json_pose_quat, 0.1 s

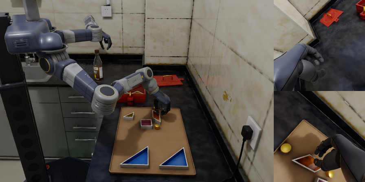R 561 -315 51, -10 5 -99, 89 -45 -11, 9, tips 15 35 125, 24 59 126, 6 59 125, -10 40 66, -22 39 60. L 514 480 202, 0 0 -100, -90 43 0, 18, tips 15 -31 124, 23 -64 126, 6 -64 125, -10 -40 66, -21 -39 60. Base. Camera 26 -1188 684, 37 81 -45, 91 -41 0
{"right": {"position": [0.561, -0.315, 0.051], "rotation": [0.047, -0.850, -0.524, 0.029], "gripper": 0.009, "thumb": [0.015, 0.035, 0.125], "index": [0.024, 0.059, 0.126], "middle": [0.006, 0.059, 0.125], "ring": [-0.010, 0.040, 0.066], "little": [-0.022, 0.039, 0.060]}, "left": {"position": [0.514, 0.480, 0.202], "rotation": [0.001, 0.534, -0.846, 0.000], "gripper": 0.018, "thumb": [0.015, -0.031, 0.124], "index": [0.023, -0.064, 0.126], "middle": [0.006, -0.064, 0.125], "ring": [-0.010, -0.040, 0.066], "little": [-0.021, -0.039, 0.060]}, "base": [0.000, 0.000, 0.000]}

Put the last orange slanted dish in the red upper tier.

{"right": {"position": [0.561, -0.315, 0.034], "middle": [0.006, 0.058, 0.125]}}
